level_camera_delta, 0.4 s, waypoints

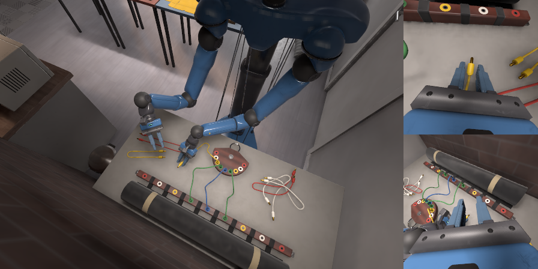R -216 809 327, 27 58 -77, -94 0 -33, 27. L -134 1057 321, -44 71 -55, -78 0 63, 27. Base. Camera 1080, -1 90 43, 100 1 0

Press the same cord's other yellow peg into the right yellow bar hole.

R500500500 L500504500500500500473 B500500500
